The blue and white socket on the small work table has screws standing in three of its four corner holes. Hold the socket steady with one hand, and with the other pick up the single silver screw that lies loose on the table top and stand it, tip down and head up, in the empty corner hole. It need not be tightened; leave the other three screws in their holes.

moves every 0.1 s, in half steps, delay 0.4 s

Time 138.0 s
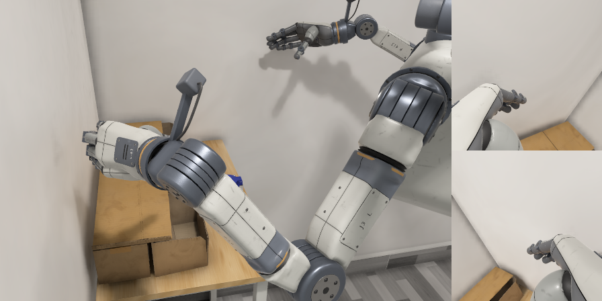C529 R542566520421543456445485582096t515488623i521606624m504606625r487607622l472604602e653581507 L467570388498541591599514496096t515512623i521394624m504394625r487393622l472396602e534606352

hold
Lm500502500
Li498500500m500519499r500511501l500502501
Li496500500m500544485r500542494l502524507
Li495500500m502555462r502563467l506554496
Lm502541456r503551448l507561468
Li498500500m502518469l505539455
Ll501511465
Lm500501494l500499484
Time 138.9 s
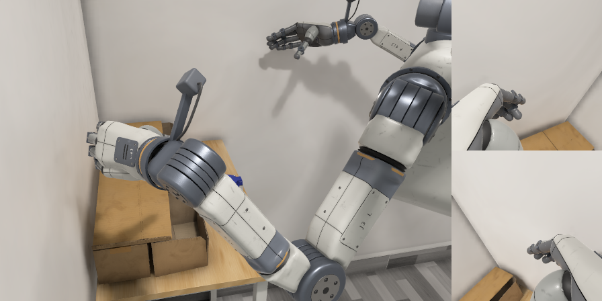C529 R542566520421543456445485582096t515488623i521606624m504606625r487607622l472604602e653581507 L467570388498541591599514496081t515512623i517394624m504439609r488437614l474423609e534606352

Lm500500495r500499495l500499494
Ll501500497
Ri501500500r500489501l500498501
Ri502500500m501500500r500458494l502476507 Lr500500499
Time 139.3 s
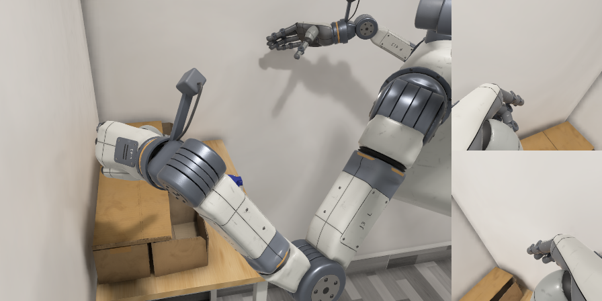C529 R542566520421543456445485582096t515488623i521606624m504606625r487607622l472604602e653581507 L467570388498541591599514496072t515512623i516395624m506457578r490460571l478461563e534606352

Ri502500500m502500500r502437467l506446496
Rm502500500r503449447l507439468
Rr502476457l505461455
Rl501489465
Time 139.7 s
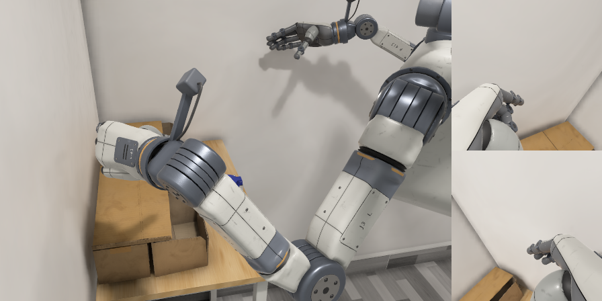C529 R542566520421543456445485582096t515488623i522605624m504606625r487590622l472598605e653581507 L467570388498541591599514496072t515512623i516395624m506456574r490460566l479461560e534606352

Rr500500496l500501484
Rt500501500i501499500m500499500r500501495 Lt500499500i500501500
R492510493494502504500t500505501i500494501m500495500l501500497 L507508509497508501500t500488501i500511501
R484526481485506511500i500495501 L517518522492522503500t500488501i500512501
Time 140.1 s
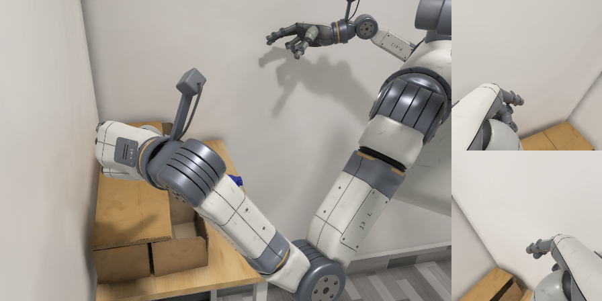C529 R542566520421543456446485582096t515488623i523606624m506606625r490539571l479538566e653581507 L467570388498541591599514496072t515512623i516395624m506456574r490460566l479461560e534606352

R474540468477506515500t500504501m500495500 L527528536488536508500t500487499i500515495
R468550462474506518500t500506501i500497500m500499500r500500499l500500499 L533534543487544512500t500489493i500514487
R463556456471504519500t500501500i500499500m500499500 L537540549486550514500t500487486i500514483
R460560453473500520500m500499500 L538542551487554517500t501489484i501511488
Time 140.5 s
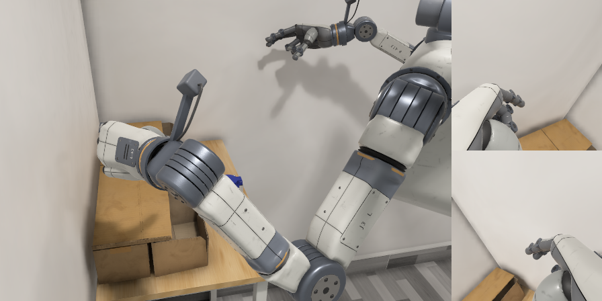C529 R540569518419538456448487584095t515492624i523601625m506602625r490540567l479539560e652584506 L470572390505544590598515487057t515503624i516404625m506456574r490460566l479461560e534606351

R458562452476496517500 L540544552488556519500t501488489i501510495
R458564452482490514500t500499500 L538544551490556520500t501488494i501510499
R461560455487484512500 L535540548492554521500t501490498i502512500e481488504
R466554461495482509500 L533536543495548519500t501490499i501505500e483486500
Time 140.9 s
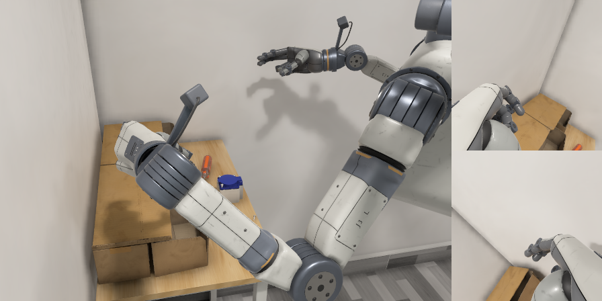C529 R532580509414516452451498587090t515495624i523599625m506600625r490540566l479539559e647599496 L479581401531554578584522451032t516487612i516423609m506456574r490460566l479461560e532606352

R470548467499480508500 L529532537495544518500i501505500e483486500
R477538476500482504500 L522524528497534514500e484486496
R486532491504488501500 L516518519498524510500t500503500i500503499l500500499e489492500
R492524493504490501500 L513514516499518508500t500497498i501509496m500500498r500500498l500500498e492496505
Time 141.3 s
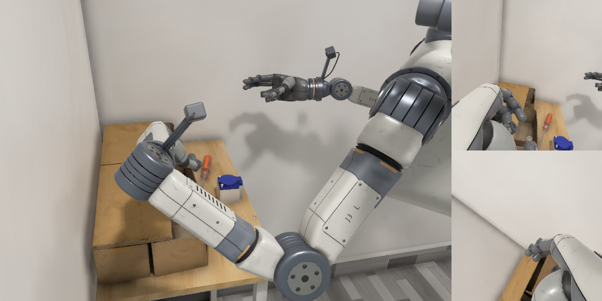C529 R523592498419503441441502581091t515494624i523599625m506600625r490540566l479539559e642602496 L488590411550565557553529420013t517474606i518435608m506457574r490460566l479461560e529603354

R491524490504488501500 L513514516499518508500t500499500i500501500m500500501r500500499l500499500e490494503
R488524487504486501500 L513516516499520508500t501493498i501506498m500500499r500500498l500500499e490490498
R483528483507480503500 L516520521498526510500t500499501i499496502m500500501r500500501l500500501e487490506
R475542471516468504500 L525530531500540517500t500500501e478484513
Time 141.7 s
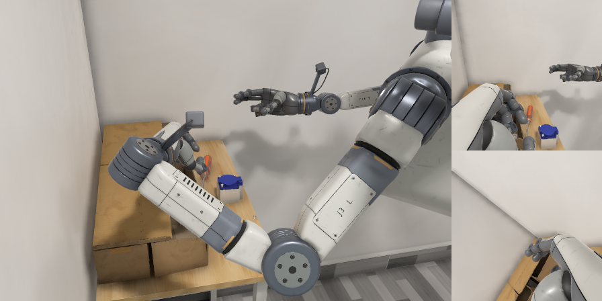C529 R519599493426501433433498574091t515494624i523599625m506600625r490540566l479539559e637589511 L492595415555571545532531411009t517471606i518439607m506457573r490460566l479461559e526601354

R469552464523460502500 L534540541500550522500e472482522
R471554465526456499500e408476516 L537544544500556522500e467476526
R474548468529456498500e405468513 L536544541500556522500e466476534
R477542472532458495500e408464505 L534544539500556522500e470478540
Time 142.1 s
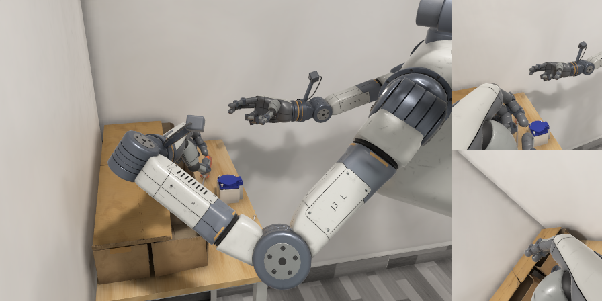C529 R515606489438504422422491562091t515494624i523599625m506600625r490540566l479539559e626584516 L496600420557576531508532406004t518467606i518439607m506457574r490460566l479461559e522599356

R478540472534460494500e411460498 L536546540502558522500e470476544
R480536475535464492500e413458492 L535546537502558522500e474478550
R481532478534466489500e418456486 L536546535501556520500e477480555
R484528481532472489500e426458480 L532544534500554517500e481478555
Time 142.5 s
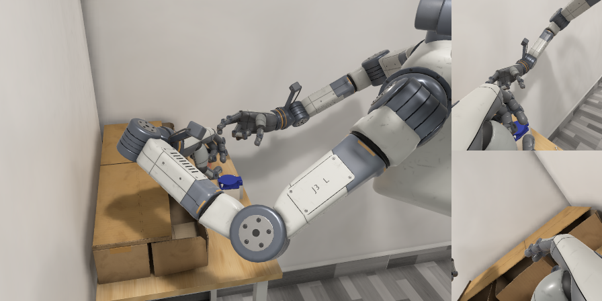C529 R510617481466523409406481530091t515494624i523599625m506600625r490540566l479539559e605579518 L504610428551586507463530412006t518468606i518438608m506457574r490460566l479461560e515594363

R486526482531476491500e434460477 L529542530500550517500e484478554
R487522482527478491500e445466477 L527538525499544515500e491484552
R491518486525482490500 L522534521498538510500e495486547
R492516486523486490500 L519528518499532508500e497488542
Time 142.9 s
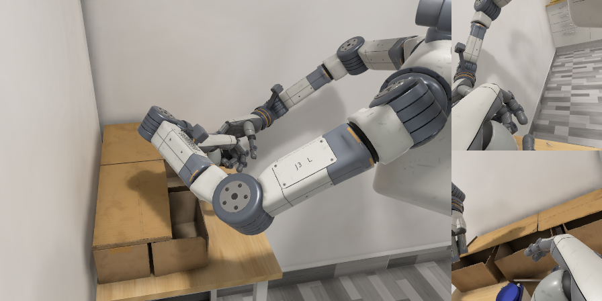C529 R506625476492548413401484501091t515494624i523599625m506600625r490540566l479539559e587570515 L511620436536592488425522437006t518468606i518438608m506457574r490460566l479461560e510589375

R494512489518490492500 L514520514499524508500
L506510507500512504500
hold
L501500498500500500500
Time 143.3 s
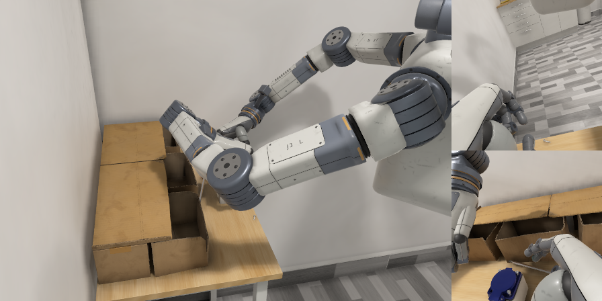C529 R505630473507564424401493484091t515494624i523599625m506600625r490540566l479539559e577563511 L516628440523595478408513463006t518468606i518438608m506457574r490460566l479461560e508585386

hold
L500500500
R500504496t500501500i500499500m500499500 L502506501500502500500
R498516482 L508516501499510502500
R496528471500498500500t500501500 L513528501496518505500
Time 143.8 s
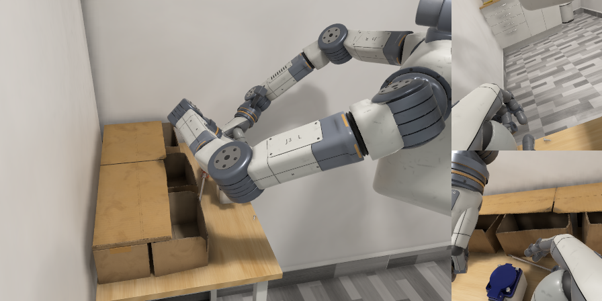C529 R504631472510567426402495482091t515494624i523599625m506600625r490540566l479539559e576562510 L516629441519595477406511468006t518468606i518438608m506457574r490460566l479461560e509585388

R498532467 L513532501495522507500e501496524
R499530470 L513532501495522507500e500492523
R502530473 L513532501496522505500e505498526
R502526479t500505500i500495500m500495500 L512530502496524505500
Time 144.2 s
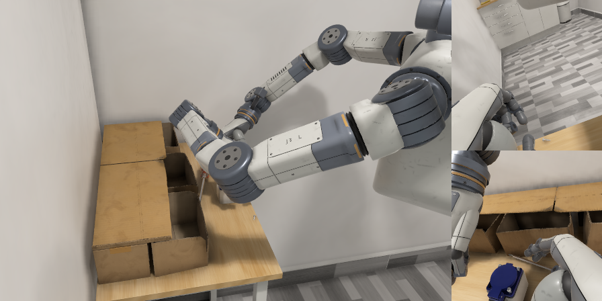C529 R504633470510567426402495482089t515495624i523598625m506599625r490540566l479539559e574565508 L518632441517595475404510473006t518468606i518438608m506457574r490460566l479461560e509586390

R500520483 L510528502497524507500
R501514487t500505500i500495500m500495500 L508524501498522506500
Rt500505500i500495500m500495500 L507522498496520505500
R500502500t500505500i500495500m500495500 L506520500496516505500
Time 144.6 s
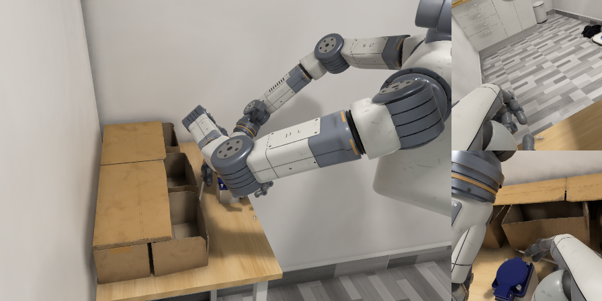C529 R504640463511567426402495481088t515495624i523598625m506599625r490540566l479539559e573569506 L520639441508595469401505490006t518468606i518438608m506457574r490460566l479461560e511586396

Rt500505500i500495500m500495500 L504516501499510504500
Rt500505500i500495500m500495500 L502514501e500496506
Rt500504500i500495500m500495500 L503512499e497492503
Rt500504500i500495500m500495500 L500508500e499494504
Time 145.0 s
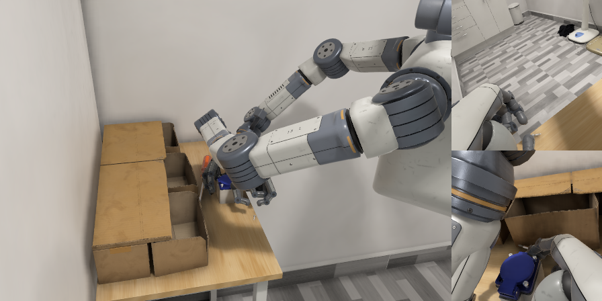C529 R504642461510567426402495482074t515502624i523591625m506592625r490540566l479539559e573571505 L521644441499594466400501506006t518468606i518438608m506457574r490460566l479461560e513587401

Rt500504500i500495500m500495500
Rt500499500i501500500m500495500
Rt500501500m501500500
Rt500506500i500498500m500499500
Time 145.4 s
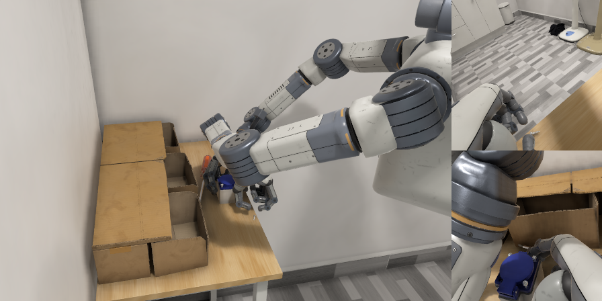C529 R504643461510567426402495482063t515507624i523585625m506586625r490540566l479539559e573571505 L522647441496594466400500509006t518468606i518438608m506457574r490460566l479461560e513586402

Rt501511500i499495500m500497499r500501498l500501498
Rt501513500i499494500m500495499r500500497l501500497
Rm500494499r500500497l501501497
Rt501512499i500493499m500494499r500500497l501501498
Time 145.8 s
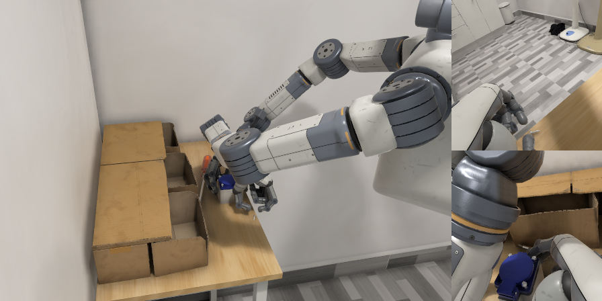C529 R504643461510567426402495482062t515507624i524584625m506583625r490540566l479539559e573571505 L522648441497594466400500509006t518468606i518438608m506457574r490460566l479461560e513586402

Rr500500497l501500498 L501502498t500499500i500501500
Ri500493500r500500497l500500498 L503508499t500496499i500503499m500500499r500500499l500500499
L503514499t500499500i500501500m500500501r499500500l501500500
Rm500494499r500501497l500500498 L502514501m500500501l501500500
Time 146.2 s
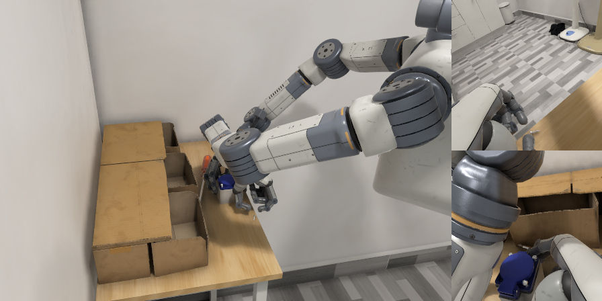C529 R504643461510567426402495482058t515510625i524583625m506583625r490540563l479540556e573571505 L522647441497594466400500509006t518468606i518438608m506457574r490460566l479461560e513586402

L502510501r500500501
Rr500501498l500501498 L502508501
L500508500
Rr500501498
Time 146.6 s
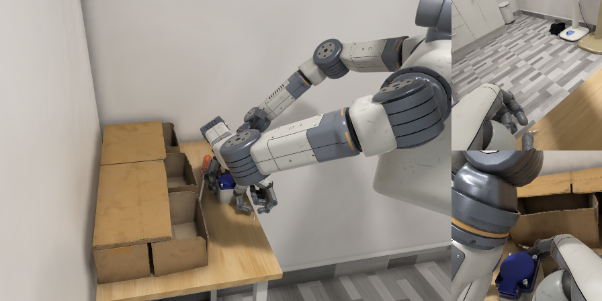C529 R504643461510567426402495482058t515510624i524583626m506583625r490540560l479540554e573571505 L522649441497594466400500509003t518466606i518439608m506457574r490460566l479461559e514587402

hold
Rr500501499l500501499
hold
Rr499502499 L500500500
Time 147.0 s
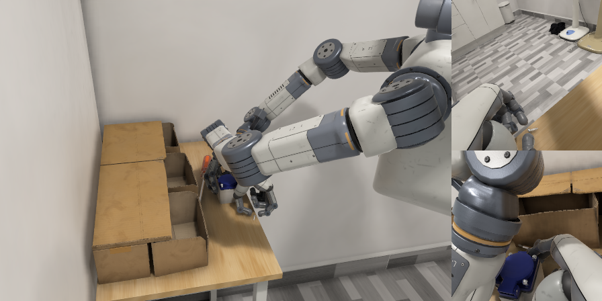C529 R504643461510567426402495482058t515510624i524583626m506583625r490541558l478541552e573571505 L522651441497594466400500509004t517467606i518439608m506457574r490460566l479461560e514587402

L500502500
L500504500
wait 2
Lt500497500i501503500
Lt500495500i501505500
hold
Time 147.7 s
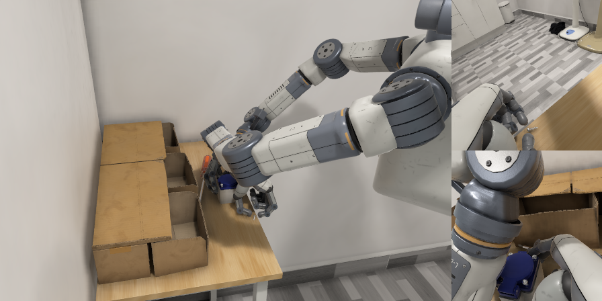C529 R504643461510567426402495482058t515510624i524583626m506583625r490543556l478542551e573571505 L522652441497594466400500509004t518467606i518439608m506457574r490460566l479461560e514587403

Li500505500
Li500505500
Li500505500
L500502500t500503500i500501500
L500502500t500500499i500501499m500500498r500500498l500500499
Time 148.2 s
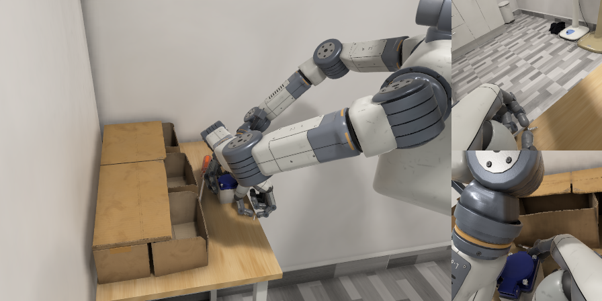C529 R504643461510567426402495482058t515510624i524583626m506583625r490543556l478542551e573571505 L522652441497594466400500509000t518463606i519443608m506457574r490460566l479461560e514587403

Lm500500497r500500497l500500498
Lt500498500i500503499m500500497l500500497
Lt500498500m500500497r500500497
Lm500500497l500499498
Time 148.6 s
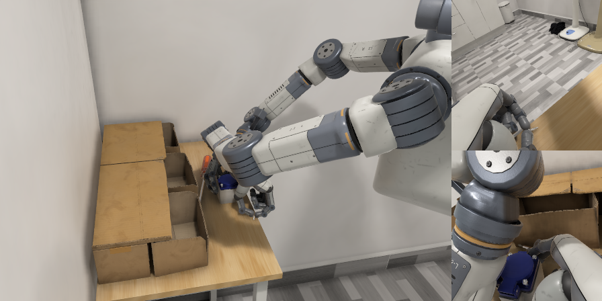C529 R504643461510567426402495482058t515510624i524583626m506583625r490543556l478542551e573571505 L522652441497594466400500509000t518463606i519447608m506457574r490460566l479461560e514588403

Lr500499498
Ll500499499
L499498497r500499499
L499492497
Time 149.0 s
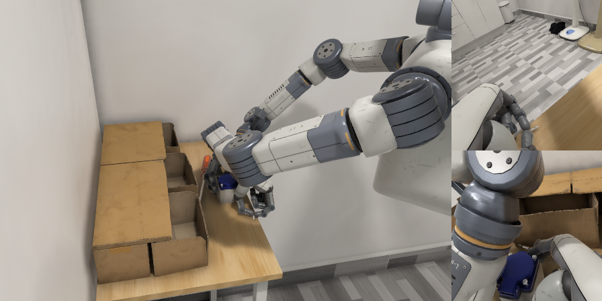C529 R504643461510567426402495482058t515510624i524583626m506583625r490543556l478542551e573571505 L522652441497594466400500509000t518463606i519447608m506457571r490460563l479461557e514587403

L495486496
L493482495
L491480495
L493478495
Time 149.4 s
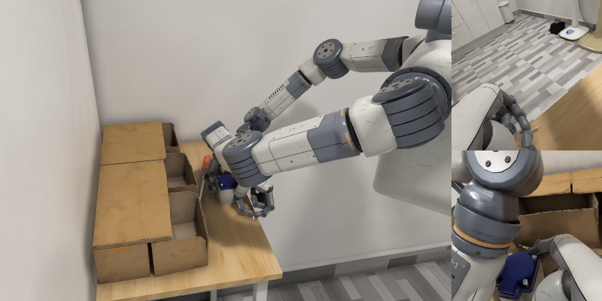C529 R504643461510567426402495482058t515510624i524583626m506583625r490543556l478542551e573571505 L522651440497594466400500509000t518463606i519448608m506457569r490459561l478460555e514587402

L497484497
hold
hold
L500486500505498504500
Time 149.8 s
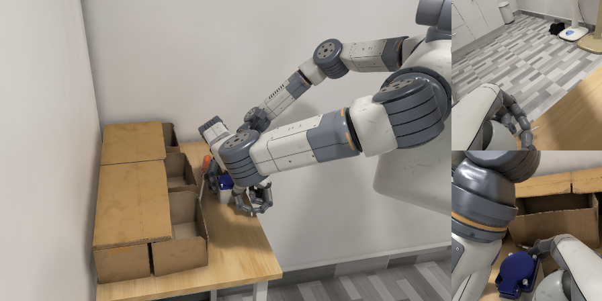C529 R504643461510567426402495482058t515510624i524583626m506583625r490543556l478542551e573571505 L520647439497594466400499509000t518463606i519448608m506457569r490459561l478460555e512586400

L500470500512494509500
Rt500511499i500492499m499493499 L499464502521490517500
L499462502529486524500
L498462506537484527500
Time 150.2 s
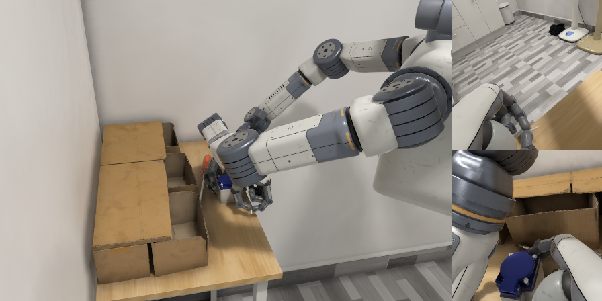C529 R504643461510567426402495482056t515511624i524583626m506582625r489543555l478542551e573571505 L520645439496594467400498508000t518463606i519448608m506457569r490459561l479460555e511585398

L496462509545480528500t500497499m500499499e485484417
L495468513550480526500e492486415
L493472519553480525500
L492480521555480523500
